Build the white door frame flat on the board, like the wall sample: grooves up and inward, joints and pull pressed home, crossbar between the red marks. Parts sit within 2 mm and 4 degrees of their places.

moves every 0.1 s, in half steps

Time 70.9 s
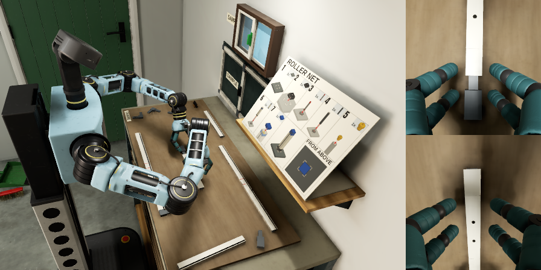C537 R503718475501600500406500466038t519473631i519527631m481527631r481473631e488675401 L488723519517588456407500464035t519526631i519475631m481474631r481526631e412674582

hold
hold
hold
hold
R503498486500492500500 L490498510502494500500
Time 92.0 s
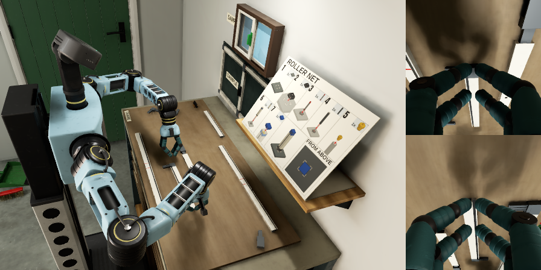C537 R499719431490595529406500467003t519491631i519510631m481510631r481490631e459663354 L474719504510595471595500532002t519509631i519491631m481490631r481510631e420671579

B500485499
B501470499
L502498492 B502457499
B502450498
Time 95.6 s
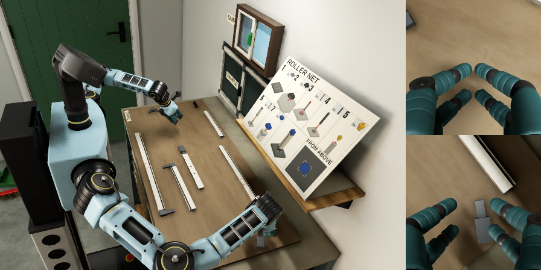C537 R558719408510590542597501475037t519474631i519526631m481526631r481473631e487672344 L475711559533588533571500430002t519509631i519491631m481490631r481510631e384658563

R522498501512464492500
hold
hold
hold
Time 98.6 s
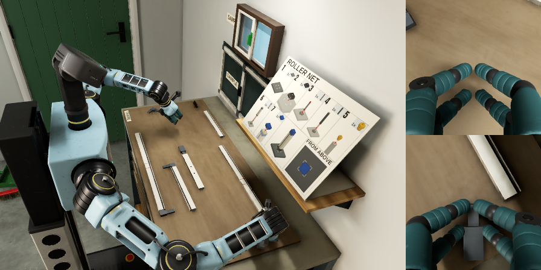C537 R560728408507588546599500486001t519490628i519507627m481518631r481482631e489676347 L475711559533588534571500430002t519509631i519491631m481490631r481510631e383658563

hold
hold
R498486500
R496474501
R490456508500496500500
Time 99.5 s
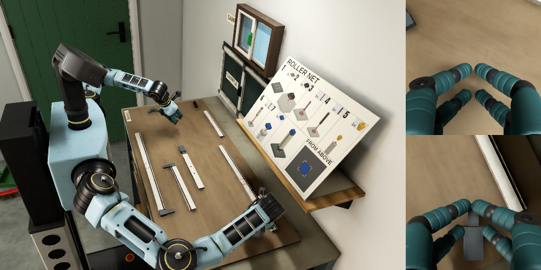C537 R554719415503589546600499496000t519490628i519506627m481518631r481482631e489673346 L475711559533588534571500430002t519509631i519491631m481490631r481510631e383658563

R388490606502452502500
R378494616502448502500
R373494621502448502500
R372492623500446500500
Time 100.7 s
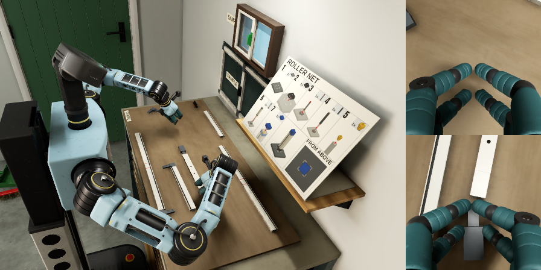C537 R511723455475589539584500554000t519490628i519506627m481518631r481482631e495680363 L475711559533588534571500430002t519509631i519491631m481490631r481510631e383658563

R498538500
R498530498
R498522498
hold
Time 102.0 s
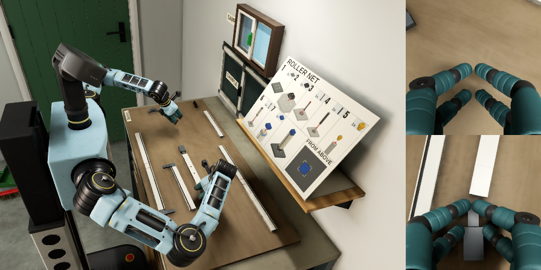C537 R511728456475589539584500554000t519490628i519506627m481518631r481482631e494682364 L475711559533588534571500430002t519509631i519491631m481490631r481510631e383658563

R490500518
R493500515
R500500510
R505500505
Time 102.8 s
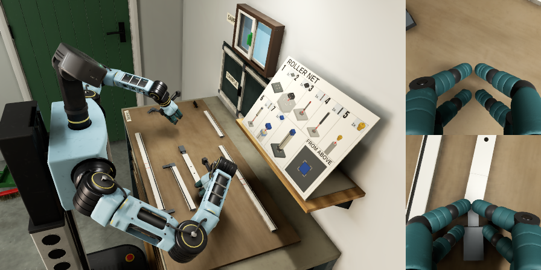C537 R511728459474588540584500554000t519490628i519506627m481518631r481482631e495683367 L475711559533588534571500430002t519509631i519491631m481490631r481510631e384658563

R496500501500514500500
R491500502500520500500
R489500506500524500500
R489500506500524500500
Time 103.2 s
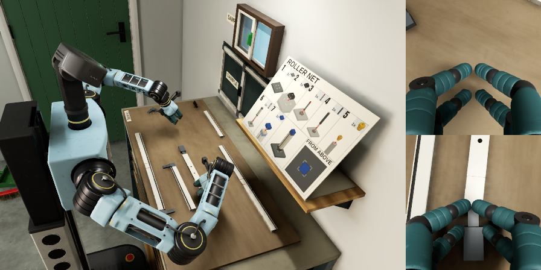C537 R510728460479588542589500545000t519490628i519506627m481518631r481482631e494683366 L475711559533588534571500430002t519509631i519491631m481490631r481510631e383658563

R489500504500520500500
R491500502500518500500
R494500501
hold
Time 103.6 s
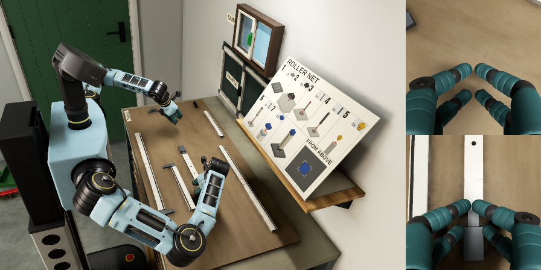C537 R510728460483588543593500537000t519490628i519506627m481518631r481482631e494683364 L475711559533588534571500430002t519509631i519491631m481490631r481510631e383658563

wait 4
R498498500t500499500i500502501m500489496r500511496
Rt500493502i500509503m500497499r500504499
Rt500487502i500517504m500505500r500495500
R498498498t500486502i500518503m500508500r500492500
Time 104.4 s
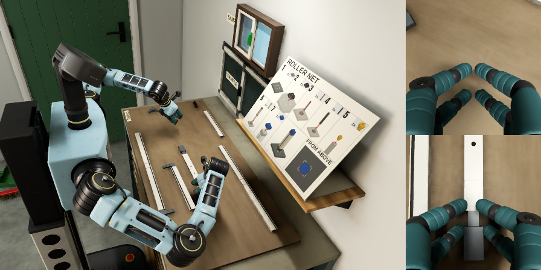C537 R509728461483588543593500536014t519483630i519513629m481520631r481481631e494683364 L475711559533588534571500430002t519509631i519491631m481490631r481510631e383658563

Ri500513502m500508500r500492500
Rm500505500r500495500
Rm500502500
R498496498
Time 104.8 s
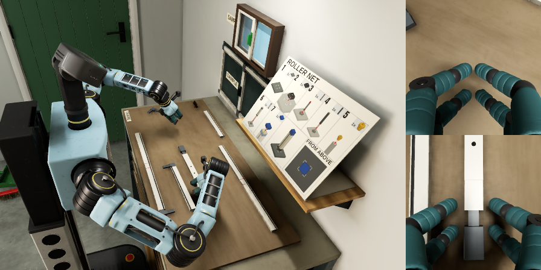C537 R509728460483588543593500536035t519474631i519526631m481527631r481473631e494683364 L475711559533588534571500430002t519509631i519491631m481490631r481510631e383658563

R498488498
R498476498r500501500
R498466498
R498462498
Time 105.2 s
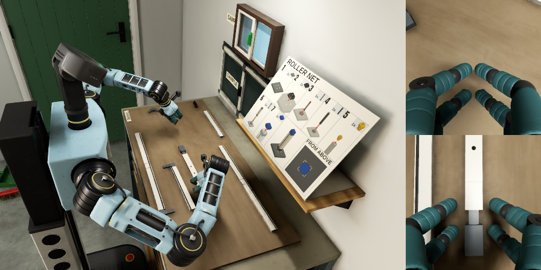C537 R509724460483588543593500536036t519474631i519526631m481526631r481474631e494682364 L475711559533588534571500430002t519509631i519491631m481490631r481510631e383658563

R500470500
hold
hold
R498498498
hold
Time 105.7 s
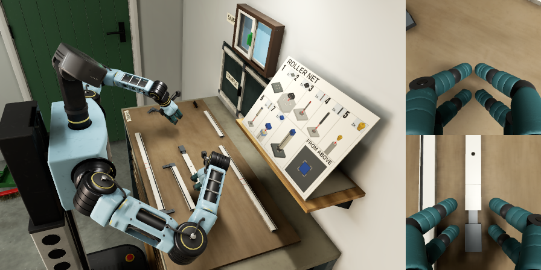C537 R509721461483588543593500536036t519474631i519526631m481526631r481474631e495681364 L475711559533588534571500430002t519509631i519491631m481490631r481510631e383658563

hold
hold
Rt500505500i500495500m500496500r500504500 L502500492495494503500
L503504484490484508500
Rm500496500r500504500 L509510467480466514500
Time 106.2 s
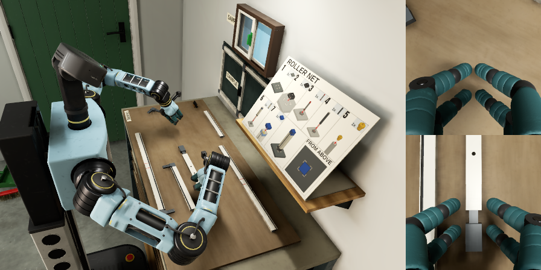C537 R509721461483588543593500536028t519478631i519522631m481524631r481477631e495681364 L475712558530590532574500433002t519509631i519491631m481490631r481510631e385658563

Rt500505500i500495500m500496500r500504500 L515516452470448522500
Ri500496500m500496500r500504500 L520522437459432526500e604506501
Rt500504500i500496500m500496500r500504500e502494498 L522526427449420528500
Rt500505500i500496500m500496500r500504500 L524528421442412522500
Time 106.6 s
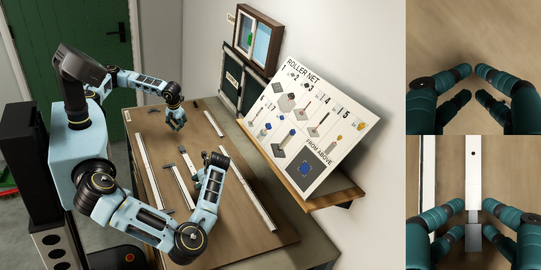C537 R510722460483588543593500536019t519483631i519518631m481519631r481482631e495681364 L478716549508598518593499464002t519509631i519491631m481490631r481510631e399660563

R499498494i500496500m500496500r500504500 L522528421439410517500
R506502473489502495500t500505500i500496500m500496500r500504500 L520530420437410508500
R516508448479502491500t500505500i500496500m500496500r500504500 L519532424438414503500
R520522437474502490500i500496500m500496500r500504500 L515540434446424496500
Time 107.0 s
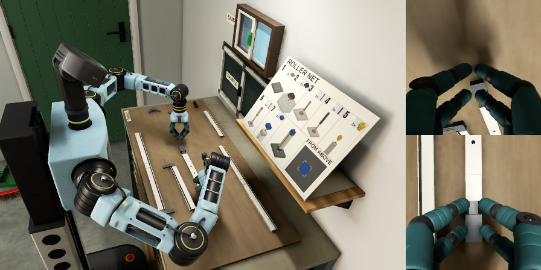C537 R511722456485591538593500536008t519489631i519513631m481515631r481486631e495679363 L481721536502599486599500511002t519509631i519491631m481490631r481510631e406662562

R519532441475500490500i500496500m500496500r500504500 L512546447455436492500
R513534460481500494500m500496500r500504500 L506544464469456493500
R507530479489500495500t500501500m500499500r500501500 L503536478483474494500
R501520496t500505499i500494498m500494498r500506498 L502522484
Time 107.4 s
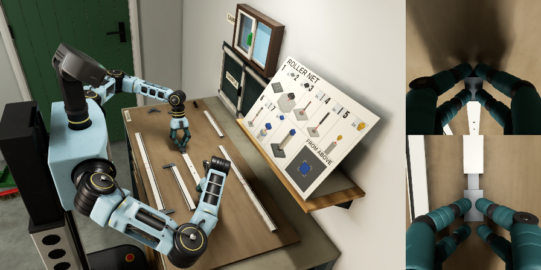C537 R513728450489595529593500535003t519491631i519510631m481511631r481489631e495679361 L483727530510595472594500535002t519509631i519491631m481490631r481510631e403665562

R496510507t500501500i500498500m500498500r500501500 L503512484
R493502513t500499501i500500501 L504504482
R492500517t500497501i500502501m500501501 L504502480
R492502519t500497501r500499501 L505502479
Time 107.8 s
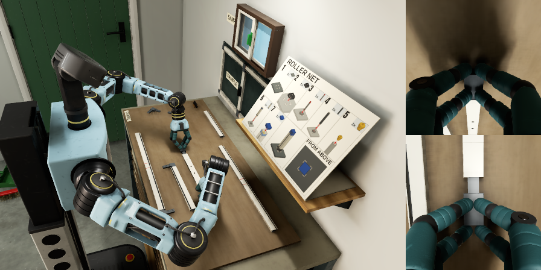C537 R513728452489595529594500535000t519492631i519508631m481509630r481491630e495679363 L484728528511595471593500536002t519509631i519491631m481491631r481509631e404666562

R491502521t500497501 L507502479
R489502522 L507502477
R489502522t500497501i500502501m500501501 L507502477t499501501
R489502522 L507502477m500498500
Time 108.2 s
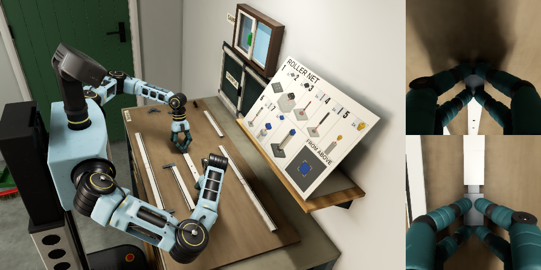C537 R512728454489595528594500535002t519491631i519509631m481508630r481491631e496679365 L485728526511595472593500536001t519509631i519491631m481492631r481509631e405666562

R488502526r500498501 L508502473t499502501
R486504528 L508502471m500498501
R488504526 L507502471i500499501m500498501
R487504524m500503501 L507502471t498502501
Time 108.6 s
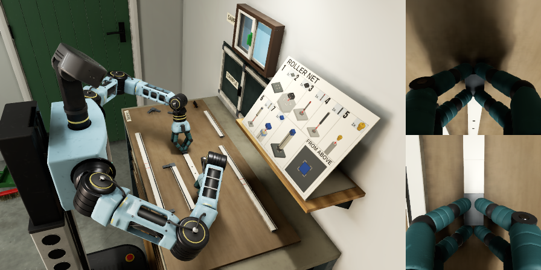C537 R512728455490596527594500535003t519490631i519509631m481508630r481491631e496679367 L485728525511596473593500536001t519509631i519491631m481491631r481509631e407666562

R487504524 Lt498503501
Rt499499500m500503501 L504502480i500498501
Rm500503502r500497502 Lr500502501
R492504510m500504502 L503502486
R493504505 L502502492i500497501
R497504497r500496502 L498504500
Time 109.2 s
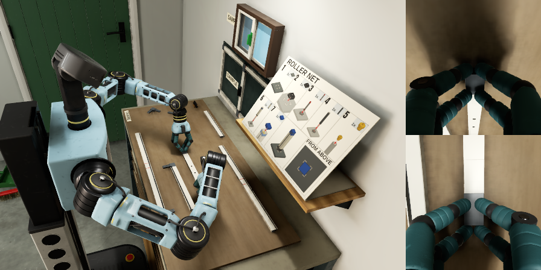C537 R511728456490596527594500535004t518490631i519509631m481508631r481492631e496679367 L485728524510596473593500536001t519509631i519492631m481491631r481509631e407666562

R500504492i500502500 L496502507t498503501m500497501
R501504486m500505502 L493502513i500497502m500497502r500502502
R504504480t501501500 L490502516498500500500t498502501i500498501
R504502480m500500499r500500499 L490502516t500499500i500501500m500501500
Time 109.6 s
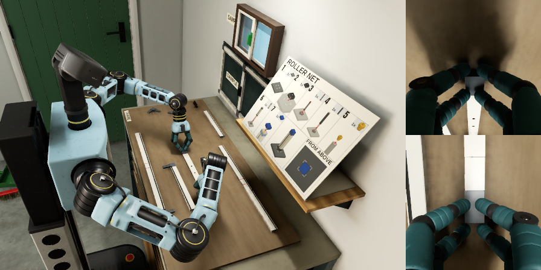C537 R512728455489595529593500535005t518489631i519510631m481512632r481488632e496679366 L485728525511595471593500536007t517512632i519489632m481488632r481509631e406666562

R504502482m500498499r500502499 L493504515t501498499
Ri500501501m500497499 L493504511
Li500501499
Lr500503500
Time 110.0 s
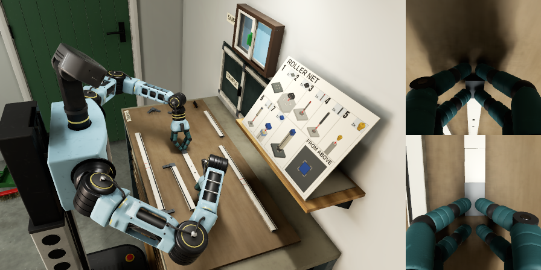C537 R512728453489595529594500535004t519490631i519510631m481510631r481490632e495679364 L484728527512595470593500536003t518510631i519490632m481490632r481509632e404666562

hold
hold
Ri500501502
R498502498
hold
Ri500502501
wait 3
Lr500502501
Lr500502501
Lr500502502
hold
hold
R498492498t500489500i500515500m500512500r500489500 L498492500
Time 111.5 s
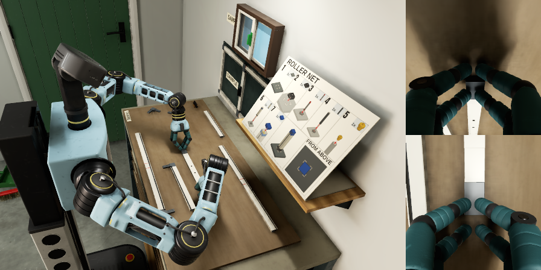C537 R512728453489595529594500535003t519490631i519509631m481510631r481490632e495679364 L484728527511595470593500536003t518510631i519491631m481490632r481509631e404666562

R500478498t500477500i500531499m500524500r500477500 L498478500
R506456501502506500500t500467500i500547496m500534500r500467500 L500456500
R515442507504516501500t500472499i500531497m500529499r500471499 L498436500r500500499
R535448516508536502500t500483499i500514499m500519499 L498436498r500499498
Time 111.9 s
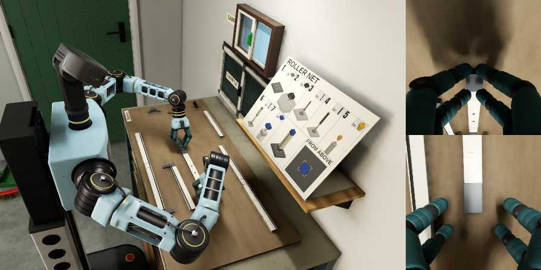C537 R513723453490595530594500533072t519459632i519547630m481539632r481462632e496678364 L484723527511595471593500536003t518510631i519491631m481490632r481511632e404665562

R559464528512558503500i500501501r500490499 L498446500
R587482540518582502500 L498466498
R606492550523600499500 Lr500499500
R616498557526612495500
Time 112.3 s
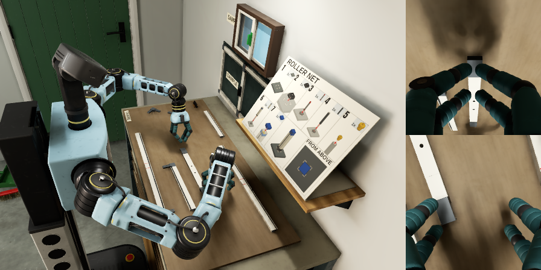C537 R525719459501592538600500497080t519452631i519548631m481548631r481452631e497677367 L484716527511595471593500536003t518510631i519491631m481490632r481510631e404663563

R620500559526618492500
R621500562525620487500
R620498561524618483500
R616498561521614480500 L498500500
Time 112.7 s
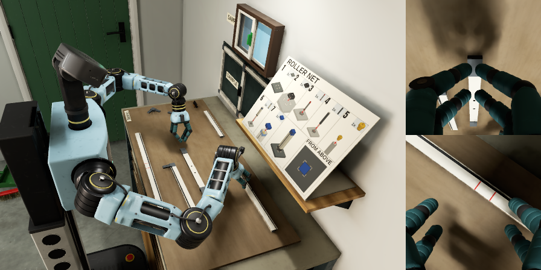C537 R545719469530587539579500438080t519452631i519548631m481548631r481452631e498678376 L484716527511595471593500536003t518510631i519491631m481490632r481509631e404663563

R604496556517604477500
R582496545511582480500
R557498531508560483500
R533498518505536489500
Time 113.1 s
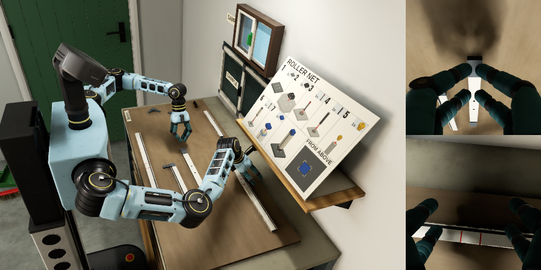C537 R559719476554581524541500409080t519452631i519548631m481548631r481452631e498678393 L484716527511595471593500536003t518510631i519491631m481490632r481509631e404663563

hold
hold
hold
hold
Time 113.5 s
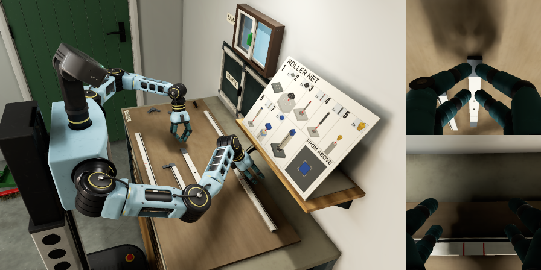C537 R562718477558579521533500406080t519452631i519548631m481548631r481452631e498678396 L484716527511595471593500536003t518510631i519491631m481490632r481509631e404663563

hold
hold
hold
L499498496
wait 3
R498512498
R498526498
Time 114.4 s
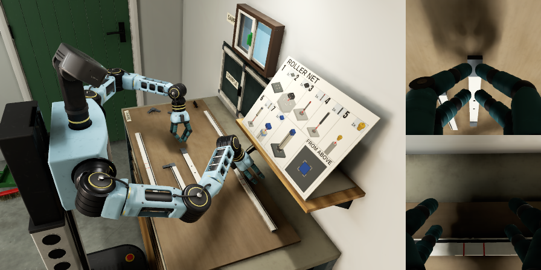C537 R562719478558579521534500406080t519452631i519548631m481548631r481452631e498678396 L484716527511595471593500536003t518510631i519491631m481490632r481509631e404663563

R498540498
R498542498
R498536498
R498526498
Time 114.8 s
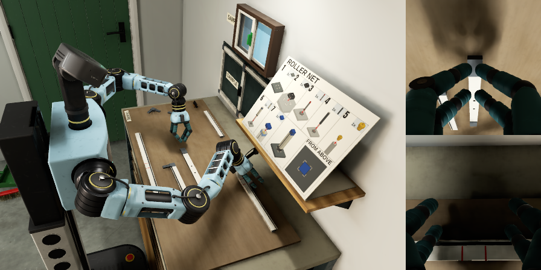C537 R562725478558579521533500406080t519452631i519548631m481548631r481452631e497680397 L484716527511595471593500536003t518510631i519491631m481490632r481509631e404663563

R498516498 L498498498
hold
hold
hold
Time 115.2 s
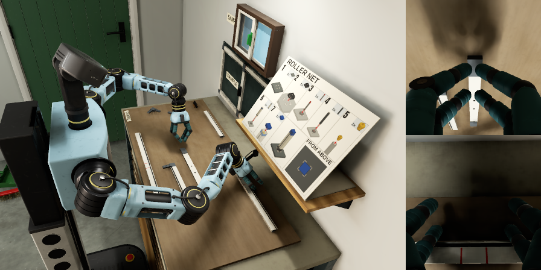C537 R562727478558579521534500406080t519452631i519548631m481548631r481452631e496681397 L484716527511595471593500536003t518510631i519491631m481490632r481509631e404663563

hold
hold
hold
R499498496
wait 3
R489498493500500502500
R479498491
R461498483497500505500
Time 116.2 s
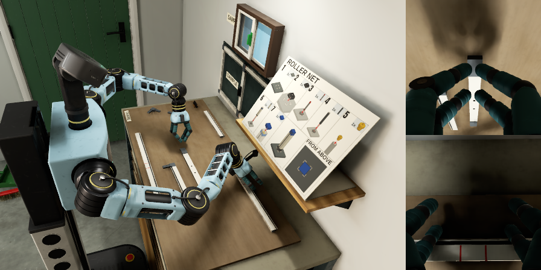C537 R561727477558579521534500406080t519452631i519548631m481548631r481452631e496681396 L484716527511595471593500536003t518510631i519491631m481490632r481509631e404663563

R444498477496500507500
R426500471496500509500
R417500469495500511500
R411500468495500513500
